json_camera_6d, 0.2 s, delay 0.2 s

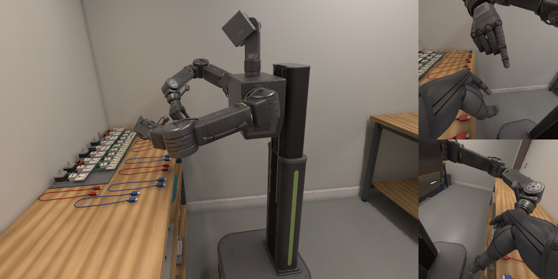R -107 -82 1154, 52 83 22, -18 36 -92, 60, tips 13 -11 103, 13 88 104, 5 36 63, -8 33 56, -18 32 50. L -139 9 1108, 72 58 40, 23 34 -91, 16, tips 13 -19 105, 13 -59 105, 5 -36 62, -8 -33 56, -18 -33 50. Base. Camera 526, -6 -93 -36
{"right": {"position": [-0.107, -0.082, 1.154], "rotation": [0.835, -0.437, -0.334, -0.181, 0.356, -0.917], "gripper": 0.060, "thumb": [0.013, -0.011, 0.103], "index": [0.013, 0.088, 0.104], "middle": [0.005, 0.036, 0.063], "ring": [-0.008, 0.033, 0.056], "little": [-0.018, 0.032, 0.050]}, "left": {"position": [-0.139, 0.009, 1.108], "rotation": [0.659, -0.745, -0.106, 0.234, 0.337, -0.912], "gripper": 0.016, "thumb": [0.013, -0.019, 0.105], "index": [0.013, -0.059, 0.105], "middle": [0.005, -0.036, 0.062], "ring": [-0.008, -0.033, 0.056], "little": [-0.018, -0.033, 0.050]}, "base": [0.000, 0.000, 0.000]}

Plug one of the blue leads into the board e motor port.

{"right": {"position": [-0.112, -0.080, 1.156], "rotation": [0.833, -0.441, -0.335, -0.181, 0.355, -0.917], "gripper": 0.060, "thumb": [0.013, -0.010, 0.103], "index": [0.014, 0.089, 0.104], "middle": [0.005, 0.036, 0.063], "ring": [-0.009, 0.034, 0.056], "little": [-0.017, 0.032, 0.050]}, "left": {"position": [-0.143, 0.011, 1.110], "rotation": [0.656, -0.747, -0.107, 0.233, 0.335, -0.913], "gripper": 0.016, "thumb": [0.012, -0.019, 0.104], "index": [0.013, -0.059, 0.105], "middle": [0.005, -0.036, 0.063], "ring": [-0.009, -0.033, 0.055], "little": [-0.017, -0.033, 0.049]}, "base": [0.081, -0.016, -0.128]}
